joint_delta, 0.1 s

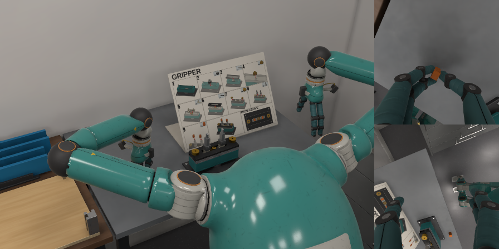R joints 101 109 -38 131 124 -103 -114, 336 -313 188, -1 0 -100, -98 18 1, 126, tips 0 -75 146, 12 74 147, -12 74 147. L joints 115 89 -81 126 -80 86 16, 417 262 40, -5 5 -100, 68 -73 -7, 4, tips 0 12 145, 12 -11 147, -12 -6 146. Torso joints 345. Base. Camera -696 543 1060, 76 -30 -57, -37 -93 0

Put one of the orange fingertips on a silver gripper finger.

R500500500500500500500500i500500500 L556435520487539543543496t500494497i500507497m500502499 B500500500
